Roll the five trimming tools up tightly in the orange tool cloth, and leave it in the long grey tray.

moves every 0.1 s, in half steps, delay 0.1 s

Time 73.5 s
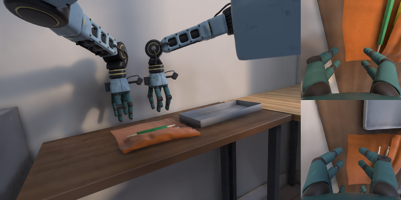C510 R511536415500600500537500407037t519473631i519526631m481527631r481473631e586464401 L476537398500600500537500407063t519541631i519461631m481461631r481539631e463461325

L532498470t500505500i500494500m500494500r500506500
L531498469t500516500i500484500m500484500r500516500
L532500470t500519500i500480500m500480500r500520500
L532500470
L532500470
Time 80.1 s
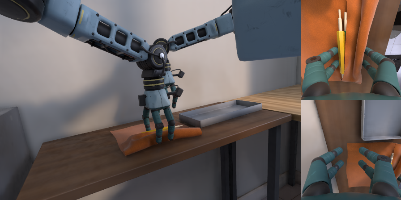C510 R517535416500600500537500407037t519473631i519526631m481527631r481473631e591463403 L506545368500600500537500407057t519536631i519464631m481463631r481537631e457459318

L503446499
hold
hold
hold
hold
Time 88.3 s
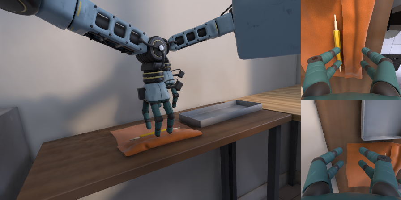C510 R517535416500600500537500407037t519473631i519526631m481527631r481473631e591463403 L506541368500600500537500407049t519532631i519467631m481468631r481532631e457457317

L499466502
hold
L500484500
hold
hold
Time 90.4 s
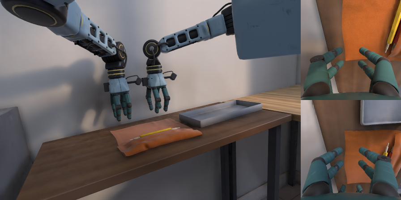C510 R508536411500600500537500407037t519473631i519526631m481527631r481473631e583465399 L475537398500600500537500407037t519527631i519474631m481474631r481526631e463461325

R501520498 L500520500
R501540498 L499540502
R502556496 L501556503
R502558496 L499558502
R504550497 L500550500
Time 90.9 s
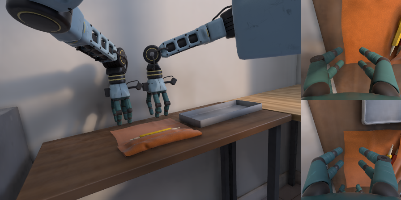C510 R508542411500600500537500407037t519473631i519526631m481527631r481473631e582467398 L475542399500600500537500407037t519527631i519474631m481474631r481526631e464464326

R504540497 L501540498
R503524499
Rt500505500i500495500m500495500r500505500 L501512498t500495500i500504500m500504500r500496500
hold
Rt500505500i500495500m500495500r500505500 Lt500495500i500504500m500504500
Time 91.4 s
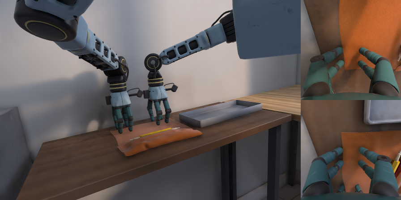C510 R508548411500600500537500407033t519475631i519525631m481525631r481475631e581471397 L475548398500600500537500407034t519525631i519475631m481475631r481525631e465468327

Rt500505500i500495500m500495500r500505500 Lt500495500i500504500m500504500r500496500
Rt500505500i500495500m500495500r500505500 Lt500495500i500504500m500504500r500496500
Rt500505500i500495500m500495500r500505500 Lt500495500i500504500m500504500
Rt500505500i500495500m500495500r500505500 Lt500495500i500504500m500504500r500496500
Rt500505500i500495500m500495500r500505500 Lt500495500i500504500m500504500
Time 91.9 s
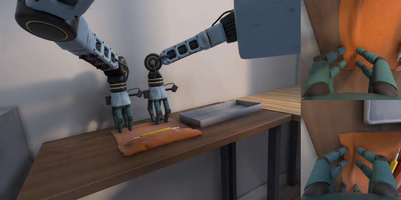C510 R508548411500600500537500407020t519483631i519519631m481519631r481482631e580471397 L475548398501600500537500407022t519519631i519481631m481481631r481520631e465468327

Rt500505500i500495500m500495500r500505500 Li500504500m500504500r500496500
Rt500505500i500496500m500495500r500505500 Lt500496500i500504500m500504500
Rt500505500i500496500m500495500r500505500 Lt500496500i500504500m500504500r500497500
Rt500505500i500496500m500495500r500505500 Lt500496500i500504500m500504500r500497500
Rt500505500i500496500m500495500r500505500 Lt500496500i500499500m500499500r500502500
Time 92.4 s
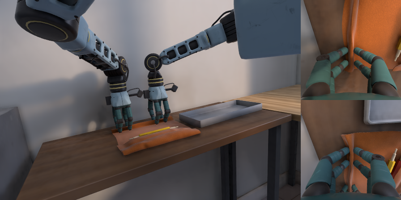C510 R508548411500600500537500407007t519490631i519513631m481513631r481489631e580471397 L475548398501600500537500407011t518513631i519486631m481487631r481516630e465468327

Rt500505500i500496500m500495500r500505500 Lt500496501r500502501
Rt500505500i500496500m500495500r500505500 Lt500496501
Rt500506500i500495500m500495500r500506500 Lt500496501r500502501
Ri500499500m500495500r500506500 Lt500495500
Rt500502499m500494499r500507499 Lt500497499i500504499m500504499r500496499
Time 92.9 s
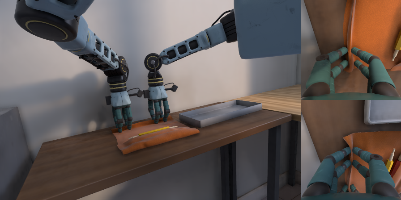C510 R508548411500600500537500407001t519494632i519511632m481509632r481493632e580471397 L475548398501600500537500407007t518508631i519485631m481485631r481516631e465468327

Rt500506498i500493498m500494498r500507497 Lt500493496i500512496m500512496r500488496
Rt500511495i500485494m500486494r500515493 Lt500489494i500519492m500519492r500482492
R501506498t500515492i500478490m500479489r500521488 Lt500489494i500520491m500517492r500483492
Rt500516491i500476488m500477487r500523486 Li500517492m500513494r500487494
Rm500477488
hold
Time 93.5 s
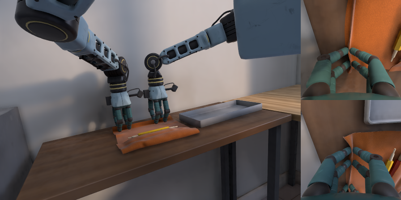C510 R508548411500600500537500407000t518496632i519511632m481509632r481494633e581471397 L475549399500600500537500407000t518504629i519488630m481493629r481509628e465468327

Rm500478488
hold
hold
hold
hold
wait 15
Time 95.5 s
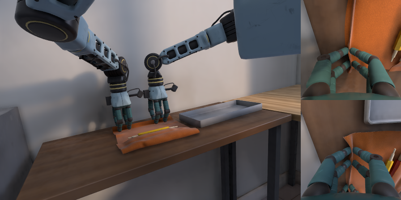C510 R508548411500600500537500407000t518496632i519511632m481509632r481493632e581471397 L475549399500600500537500407000t518504629i519488630m481493629r481509629e465468327

hold
hold
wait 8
R503484495 L501480494e496484500
R507462488 L504458489e487470491
R512436474 L510434474e473456478
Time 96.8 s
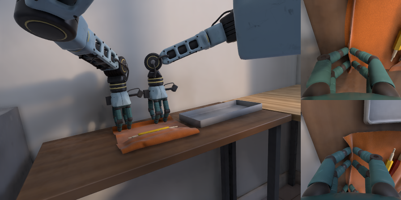C510 R508548411500600500537500407000t518496632i519511632m481509632r481493632e581471397 L475548398500600500537500407000t518504629i519488630m481493629r481509629e465468327

R519420458e526450519 L517420457e466448466
R526416439 L526416437
R532420424503500499500 L532418422502500501500
R537430408504500500500 L536428406504500502500
R541442397506500501500 L540440394505500503500
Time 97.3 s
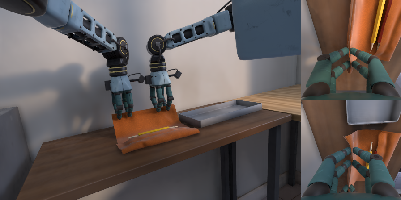C510 R512533401499600501537502407000t518496632i519511632m481509632r481493632e587462401 L479533389499600502537502407000t518504629i519488630m481493629r481509629e458457319

R544462390508500502500 L544462387507500504500
R548484387510500503500 L546484384510500503500
R546510391510500503500 L545510388510500503500
R543528396510500503500 L542528393508500502500
R538544405508500502500 L538544405508500502500e482510454
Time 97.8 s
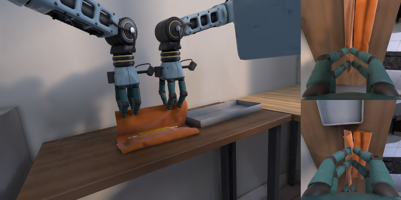C510 R520528381497600508537509408000t518496632i519511632m481509632r481493632e592455403 L487528368496600509537509408000t518504629i519488630m481493629r481509629e450452303

R534552416505500503500 L534552416
R529554429505500503500 L530556428505500503500
R526554439 L527556437
R522552451 L522550448
R518548459 L519546458
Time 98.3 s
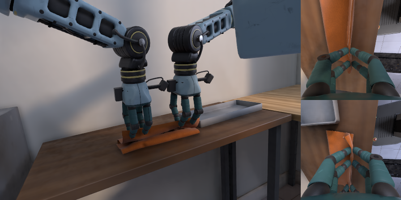C510 R526537367495599513537514408000t518496632i519511632m481509632r481493632e588459402 L492538354495599512537514408000t518504629i519488630m481493629r481509629e447455296

R516542467 L514540467
R512534474 L511534472
R510522482 L508522481
R506512489
hold
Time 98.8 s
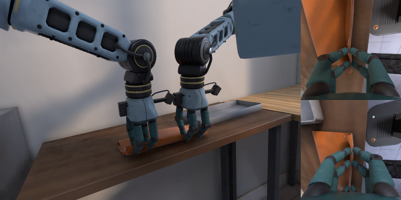C510 R529545361495599513537514408000t518496632i519511632m481509632r481493632e585463401 L495546348495599513537514408000t518504629i519488630m481493629r481509629e446459295

hold
L503500499
hold
hold
hold
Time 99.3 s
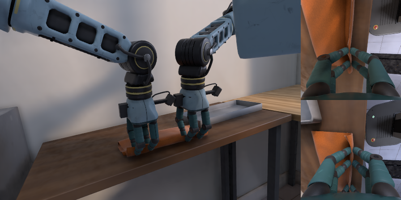C510 R529546360495599513537514408000t518496632i519511632m481509632r481493632e585464400 L495546347495599512537514408000t518504629i519488630m481493629r481509629e446459295

hold
hold
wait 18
R503500499t500515492i500478489m500479489r500522488 Lt500491496i500516493m500512494r500488495
R503502499498500499500t500508495i500485493m500487493r500514492 L500502500498500499500t500497498i500510496m500506497r500493497
R502502501489500496500t500496498i500497498m500499498r500500497 L500504500489500496500t500506501i500501500m500497501r500502501
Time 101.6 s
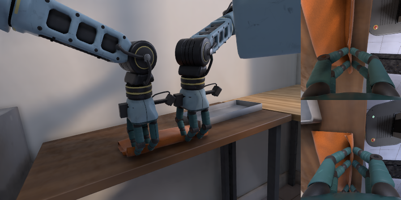C510 R529546360495599513537514408000t518496632i519511632m481509632r481493632e585464400 L495546347495599512537514408000t518504629i519488630m481493629r481509629e446459295

R501504503475500491500t500490499i500504499m500506499r500492499 L499504502475500491500t500511501i500496501m500492502r500506502
R501504503466500488500t500489499i500506500m500508500r500491499 L501504503467500486500t500511502i500495502m500491503r500507503
R502506501462500486500r500491500e521518507 L502504501463500484500m500493502r500506502
R508504486472500489500t500497500i500503500m500504500r500496500 L509502487472500489500t500502501m500497501r500503501
R514502467m500501500 L516500467483500493500i500499500r500501500
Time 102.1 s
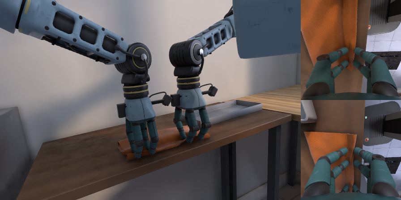C510 R529547361500600500537500407012t518486631i519514631m481514631r481487631e588466402 L495547347500600500537500407013t518515631i519486631m481486631r481514631e447459298

R521500450492500498500 L521500452
R522496444t500494500i500507500m500506500r500494500 L523496446
R518474455500500500500t500482500i500519500m500518500r500482500 L518478455
R510452474502500501500t500471500i500530500m500529500r500471500 L508456468e494476474
R490436501508500502500t500472500i500528500m500529500r500471500 L481432489505500503500
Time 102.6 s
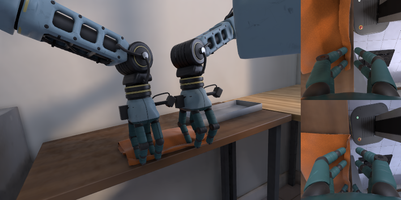C510 R532546352504599491537490408028t518478631i519522631m481521631r481479631e588467401 L498547340504599491537490408015t518515632i519484631m481484631r481516631e447460297

R471434523513500505500 L449418506511500506500
R455442537515500506500 L419416519515500506500
R444456544513500505500 L397422526515500506500
R438474546510500503500 L382438529
R436488547i500501500 L374452531
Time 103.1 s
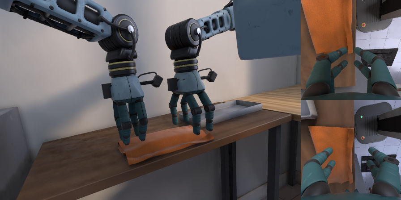C510 R526535356501600497537497407083t518450631i519549631m481549631r481451631e586461401 L488533341502600497537497407015t518515632i519484631m481484631r481516631e445454283

R434496546 L367464530
R433502543 L372470526501500503500
R434502541 L404478518
R438504539501500503500
R457502529
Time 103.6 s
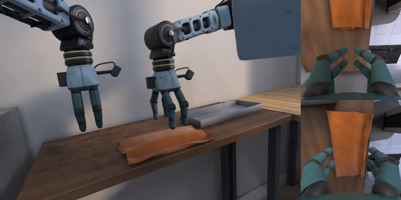C510 R514534364501600500537499407084t518450631i519550631m481550631r481450631e579461398 L466525345501600500537499407015t518515632i519484631m481484631r481516631e445454274

R477502517
hold
hold
hold
hold
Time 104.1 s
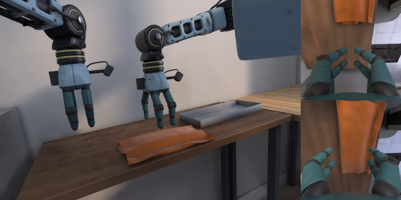C510 R507534369500600500537500407084t518450631i519550631m481550631r481450631e576462396 L461525346500600500537500407015t518515632i519484631m481484631r481516631e445454273

hold
hold
L504498500
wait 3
R504524497500504500500t500501500i500499500m500499500r500501500
R504546497500508500500i500500499
R504560497500510500500i500500499
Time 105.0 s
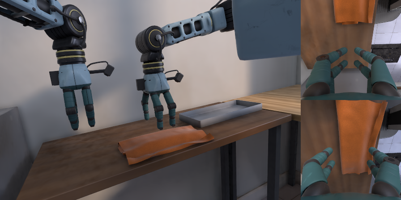C510 R507536369500600500537500407083t518450631i519549631m481550631r481450631e576462396 L461524346500600500537500407015t518515632i519484631m481484631r481516631e445453273

R503558499i500501500
R505554498
R503546499
R503532499
R503518499i500499500
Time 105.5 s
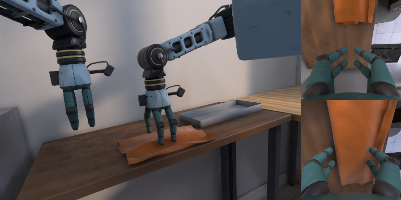C510 R507547368500600500533500406084t518451631i519550631m481549631r481451631e575468394 L461524346500600500537500407015t518515632i519484631m481484631r481516631e445453273

hold
hold
hold
Rt500505500i500495500m500496500r500505500
hold
Rt500505500i500495500m500496500
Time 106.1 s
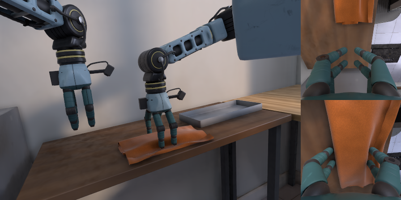C510 R507548368500600500533500406082t518452631i519549631m481549631r481451631e575469394 L461524346500600500537500407015t518515632i519484631m481484631r481516631e445453273

Rt500505500i500494500m500495500r500505500
Rt500505500
Rt500505500i500494500m500495500r500505500
Rt500501500r500505500
Rt500499500i500494500m500495500r500505500
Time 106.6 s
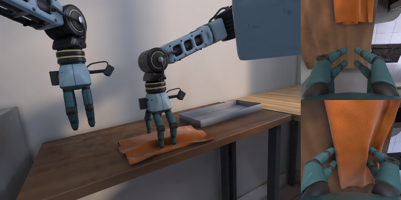C510 R507548368500600500533500406072t518457631i519545631m481546631r481456631e575469394 L461524346500600500537500407015t518515632i519484631m481484631r481516631e445453273

Ri500494500m500495500r500505500
Ri500494500m500495500r500505500
Ri500494500m500495500r500505500
Ri500495500m500495500r500505500
Ri500495500m500495500r500505500
